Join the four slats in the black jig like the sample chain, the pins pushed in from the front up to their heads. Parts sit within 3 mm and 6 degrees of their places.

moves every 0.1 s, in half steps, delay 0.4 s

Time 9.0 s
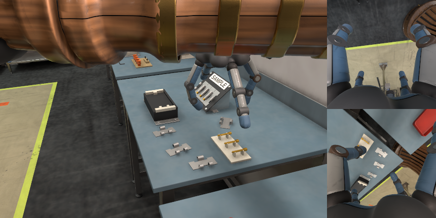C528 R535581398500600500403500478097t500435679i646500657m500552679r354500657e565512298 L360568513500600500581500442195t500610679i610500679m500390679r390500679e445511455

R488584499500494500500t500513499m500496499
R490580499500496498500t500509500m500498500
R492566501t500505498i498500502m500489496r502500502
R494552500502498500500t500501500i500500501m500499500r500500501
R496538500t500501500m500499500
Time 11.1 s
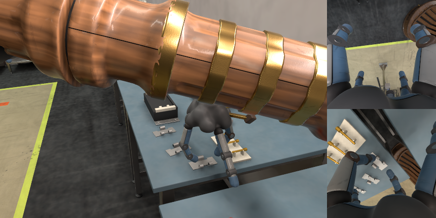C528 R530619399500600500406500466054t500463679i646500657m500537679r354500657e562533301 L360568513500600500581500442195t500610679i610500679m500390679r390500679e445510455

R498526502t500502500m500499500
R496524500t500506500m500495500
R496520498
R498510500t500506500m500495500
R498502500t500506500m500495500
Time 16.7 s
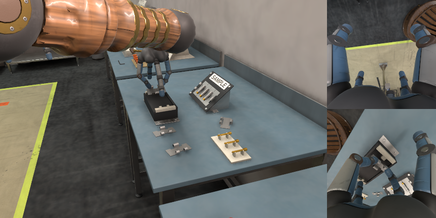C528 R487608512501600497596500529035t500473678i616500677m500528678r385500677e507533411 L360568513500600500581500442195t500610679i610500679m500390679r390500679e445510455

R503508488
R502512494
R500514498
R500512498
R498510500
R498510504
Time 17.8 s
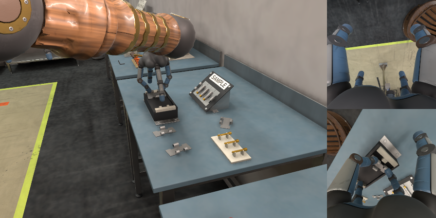C528 R487614512500600497596501529035t500473678i616500677m500528678r385500677e506536411 L360568513500600500581500442195t500610679i610500679m500390679r390500679e445510455

hold
hold
Rt500511495m501484492
Rt500501500m500499500
Rt500499500m500501500
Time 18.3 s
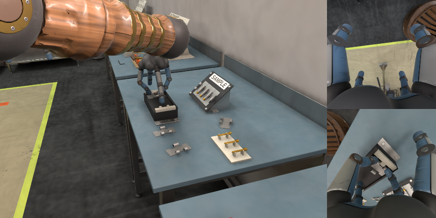C528 R486616513500600497596501529035t500473678i616500677m499528678r385500677e504536412 L360568513500600500581500442195t500610679i610500679m500390679r390500679e445510455

Rt500498500m500501500
Rt500498499m500501499
Rt500497500m500502500
Rt500497500m500503500
Rt500497500m500503500
R500492494500496500500m500503500
R499478490500492500500t500498500
R501468478500476500500t500496500i513500493m500503500r487500493
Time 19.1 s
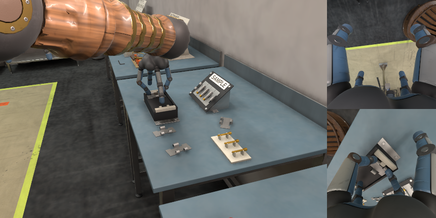C528 R486616513500600497596501529041t500470678i616500677m499531678r385500677e504536412 L360568513500600500581500442195t500610679i610500679m500390679r390500679e445510455

R502470462500452502500i517500491m501503501r483500491e539492481
R501478448500434504500t500498501i520500488r480500488e550496473
R502484442500424502500t500499501i516500489r484500489e552500467
R500490440500422502500i513500490r487500490e548502467
R500492440498422502500i509500493r491500493
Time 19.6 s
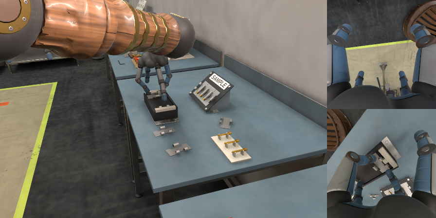C528 R486612510501600497591500542050t500465678i622500674m499535678r378500674e507536411 L360568513500600500581500442195t500610679i610500679m500390679r390500679e445510455

R500494440498420502500
R500494442498420502500i502500498r498500498e538500467
R500496440498422502500e536496470
R500496440498422502500i501500499r499500499e534496470
R500498440498422502500i504500497r496500496e532496470
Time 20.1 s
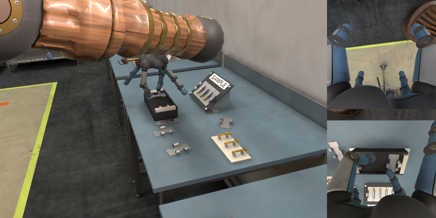C528 R486609495501600499540501592053t500463679i645500659m500536679r355500659e523535400 L360568513500600500581500442195t500610679i610500679m500390679r390500679e445510455

R500498442498422502500e530494470
R500500442498422502500i502500498e530494468
R500500442498422502500e528492470
R498502440500422500500e528494468
R500502440500422500500e526494468
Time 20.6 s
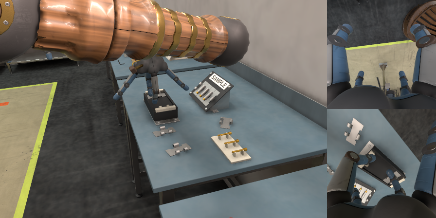C528 R486608478501600499459501591053t500463679i646500658m500536679r357500660e536534387 L360568513500600500581500442195t500610679i610500679m500390679r390500679e445510455

R500504440498422500500e524496468
R498506442498422502500e524492468
R498510442500422502500e524494466
R500514442500424500500e522492468
R500520446500430500500e518496471
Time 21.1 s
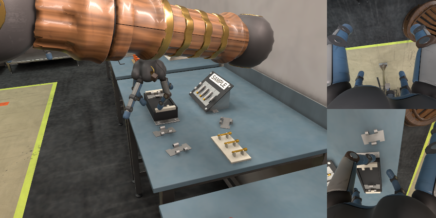C528 R486609464501600500411501545053t500463679i646500657m500536679r357500660e543533379 L360568513500600500581500442195t500610679i610500679m500390679r390500679e445510455

R499526452500438500500e514498475
R498528464500454500500
R501528480498476500500
R499522492498490500500
hold
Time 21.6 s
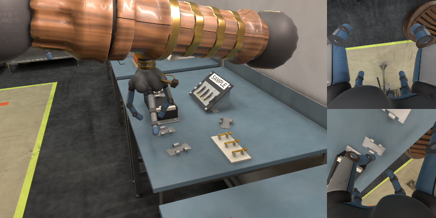C528 R485614448500600501405500470053t500463679i646500657m500536679r357500660e551530368 L360568513500600500581500442195t500610679i610500679m500390679r390500679e445510455

hold
hold
hold
hold
hold
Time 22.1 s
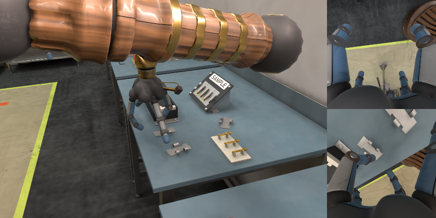C528 R485619445500600500409500459053t500463679i646500657m500536679r357500660e551532366 L360568513500600500581500442195t500610679i610500679m500390679r390500679e445510455

R498500500
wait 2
R498498498
hold
R498506498
R498522498
R500532498
R500534498
R501524492
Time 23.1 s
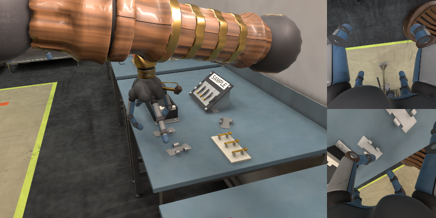C528 R485620445500600500409500459053t500463679i646500657m500536679r357500660e551532367 L360568513500600500581500442195t500610679i610500679m500390679r390500679e445510455

R507512484
R513504477
R516502475
R518500475
R519498479
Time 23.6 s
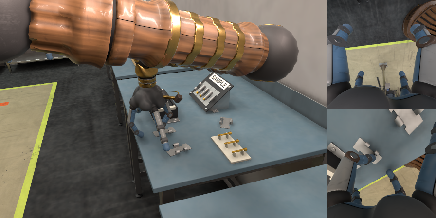C528 R486627445500600500409500459053t500463679i646500657m500536679r357500660e550536366 L360568513500600500581500442195t500610679i610500679m500390679r390500679e445510455

R515500485
hold
hold
Rt500499500
hold
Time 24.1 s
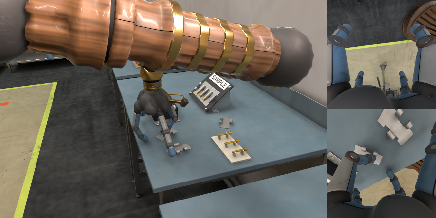C528 R490627439500600500409500459053t500464679i646500657m500536679r357500660e554536359 L360568513500600500581500442195t500610679i610500679m500390679r390500679e445510455

R500490498e502488504
R500476498
R512458503500486500500
R533446508500466500500
R549454513500454500500
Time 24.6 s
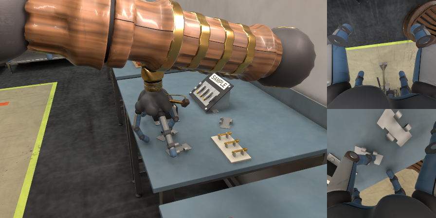C528 R491627438500600500409500459053t500463679i646500657m500536679r357500660e554536358 L360568513500600500581500442195t500610679i610500679m500390679r390500679e445510455

R555476514500450500500
R545498513500460500500
R524516506500478500500
R506518502500492500500
R500508498
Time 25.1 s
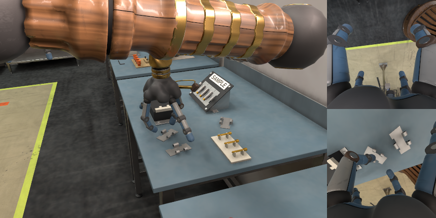C528 R500617441500600500426500433054t500463679i646500657m500536679r357500660e557525356 L360568513500600500581500442195t500610679i610500679m500390679r390500679e445510455

hold
hold
hold
R498512498
R498524498e496510504
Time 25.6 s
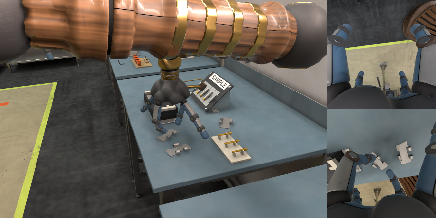C528 R504619442500600500433500425054t500463679i646500657m500536679r357500660e558526355 L360568513500600500581500442195t500610679i610500679m500390679r390500679e445510455

R498528498
R498524500t500503500m500497500r497500497
R498522498t500505500m500495500
R500516498t500505500m500495500
R498508498t500505500m500495500
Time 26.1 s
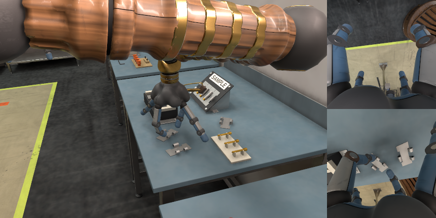C528 R504624442500600500433500425054t500463679i646500657m500536679r357500660e557528356 L360568513500600500581500442195t500610679i610500679m500390679r390500679e445510455

Rt500505500m500495500
Rt500505500m500495500
R498502498t500499500m500495500
Rt500505498i499500501m500493497r497500497
Rt500513493i494500505m500482490r501500500
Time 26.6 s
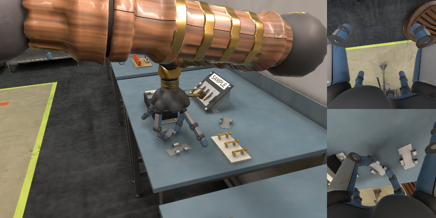C528 R504627442500600500433500426042t500469679i646500657m500530679r358500661e556530356 L360568513500600500581500442195t500610679i610500679m500390679r390500679e445510455

Rt500522488i493500506m500472483r504500503
Rt500522488i492500506m500470482r506500505
R498498498i492500506r505500504
R498486498i492500506r504500503
R498470498i492500505
R498448500500504500500i492500505r503500502
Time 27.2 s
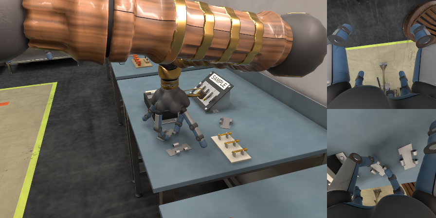C528 R504627442500600500433500426036t500472678i641500662m500527678r364500666e556530356 L360568513500600500581500442195t500610679i610500679m500390679r390500679e445510455

R496432506500512500500i492500505e505464508
R493420518500534498500i492500505
R490418533498558498500i491500505r501500501
R487436541496572500500
R487462545496578500500i495500503e479492547
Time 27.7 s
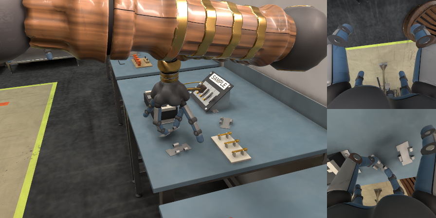C528 R504617443500600500430500428035t500472678i628500671m500527678r370500671e558525356 L360568513500600500581500442195t500610679i610500679m500390679r390500679e445510455

R487480547498580498500i496500502
R487486547498582496500
R487494545498582496500
R487498545500580496500e471510546
R487498543500580496500e471508544
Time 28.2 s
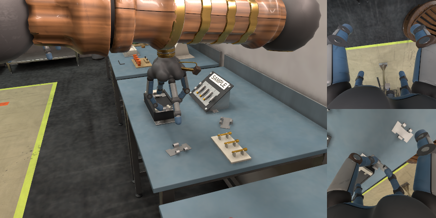C528 R501604452500600498402500479035t500472678i619500676m500527678r372500672e555521364 L360568513500600500581500442195t500610679i610500679m500390679r390500679e445511455

R487496545500580494500e469508544
R487498545500580494500e467510544
R489498545500580494500e467506542
R489498545500580494500e465506542
R487498545502580494500e463508543
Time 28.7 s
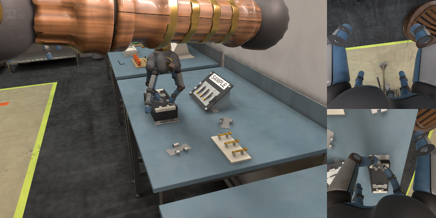C528 R498603467501600495421504561035t500472678i616500677m500527678r373500672e546523378 L360568513500600500581500442195t500610679i610500679m500390679r390500679e445510455

R485498543502580494500e463508541
R487498543501580492500e459508543
R489498543501580492500e457504545
R489496545501580492500e455502543
R487496545501580492500e451502545
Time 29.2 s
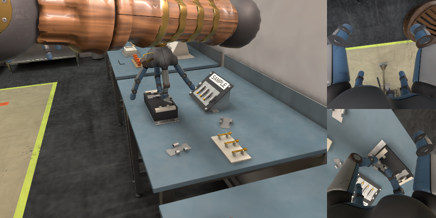C528 R495603480502600492486508599035t500472678i616500677m500527678r373500672e537525390 L360568513500600500581500442195t500610679i610500679m500390679r390500679e445510455

R487500543501580492500e449502545
R489502543501580490500e447504542
R489502543501578490500e443504542
R488508537501570492500e446506536
R492514531503560492500e454506529
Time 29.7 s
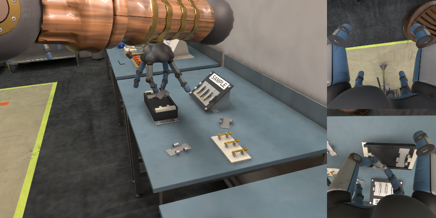C528 R492603491503599490553507584035t500472678i616500677m500527678r373500672e527525399 L360568513500600500581500442195t500610679i610500679m500390679r390500679e445510455

R495518518504540494500
R497518508502520496500
R500512500
hold
hold
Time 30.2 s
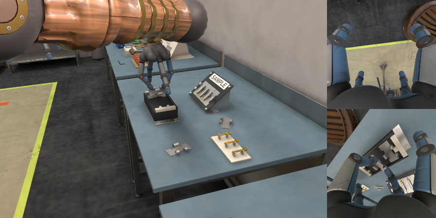C528 R490606502503599488594501534035t500472678i616500677m500527678r373500672e514526409 L360568513500600500581500442195t500610679i610500679m500390679r390500679e445510455

R500498496502500500500
hold
hold
R502504494500498500500
R501510490
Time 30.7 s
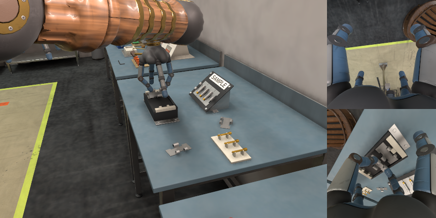C528 R489608503504599488596500529035t500472678i616500677m500527678r373500672e512527410 L360568513500600500581500442195t500610679i610500679m500390679r390500679e445510455

R501514490500498502500
R500516494
R500516498500500500500
R498514502
R496512504
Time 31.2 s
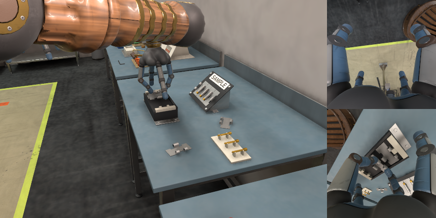C528 R490611502504599488595500530035t500472678i616500677m500527678r373500672e513529409 L360568513500600500581500442195t500610679i610500679m500390679r390500679e445510455

R496512504500502500500
R498510504
R498506506
R496502506
R496500506
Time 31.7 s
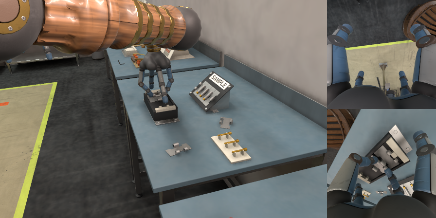C528 R489615503503599488595500530035t500472678i616500677m500527678r373500672e511531410 L360568513500600500581500442195t500610679i610500679m500390679r390500679e445510455

R498498502
R500498496
hold
hold
Rt500515492m501477487
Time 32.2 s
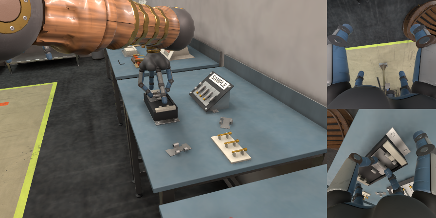C528 R489616506503599488596500529035t500472678i616500677m499527678r373500672e506531412 L360568513500600500581500442195t500610679i610500679m500390679r390500679e445510455

Rt500505498m500492497r499500500
Rt500499500m500501500
Rt500499500m500501500
Rt500498500m500501500r500500501
Rt500498500m500502500r502500502
Rt500497500m500502500r501500501
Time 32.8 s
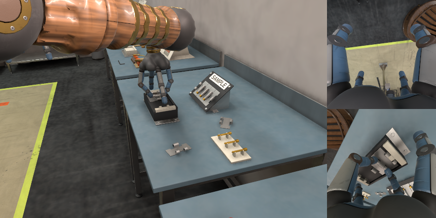C528 R489616505503599488596500529036t500472678i616500677m500527678r373500672e507531412 L360568513500600500581500442195t500610679i610500679m500390679r390500679e445510455

Rm500503500
Rt500498500
hold
R502496496
R504482494
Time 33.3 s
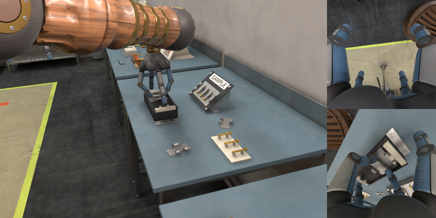C528 R489616505503599488596500529044t500468678i616500677m499531678r374500673e507531412 L360568513500600500581500442195t500610679i610500679m500390679r390500679e445510455

R507466491502496500500t500497500i505500497m500504500r495500497
R531458478502486502500i517500491r488500492e537478484
R558460462502476504500i520500488m500504501r491500494
R581470451502468506500t500499501i516500489r488500490
R588488442502464506500i512500491r489500491
R590500442502462506500i510500492r491500492e570502441
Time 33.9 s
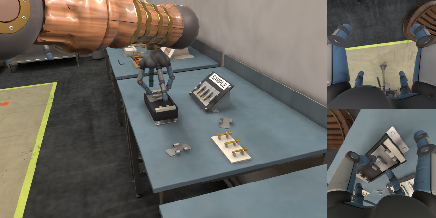C528 R491611504504599489594500534050t500465678i622500674m499534678r370500670e512528409 L360568513500600500581500442195t500610679i610500679m500390679r390500679e445510455

R591506444502460504500i508500494r491500492e562500444
R591508444502462504500r495500496e556504442
R589512444502462504500r495500496e550510441
R589514444502462504500r498500498e546508439
R589516444502462504500e542510437
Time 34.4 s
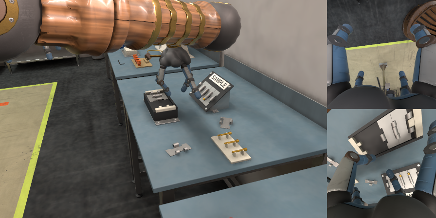C528 R512607491503600493579502561053t500464679i643500660m499536679r358500661e531528395 L360568513500600500581500442195t500610679i610500679m500390679r390500679e445510455

R589518444504464502500r499500499e538510441
R585520446504464502500r497500497e532512444
R573522453502468502500e523512454
R560524462502474502500e516510463
R536524476502484500500e505516482
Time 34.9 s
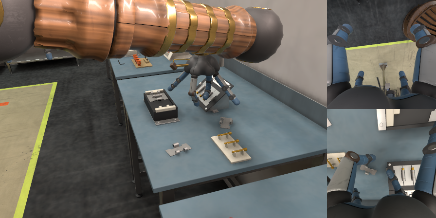C528 R537612476501600497551502586053t500464679i646500658m499536679r356500660e546529376 L360568513500600500581500442195t500610679i610500679m500390679r390500679e445510455

R517520487e498514496
R504512496500498498500
hold
R498498498
hold
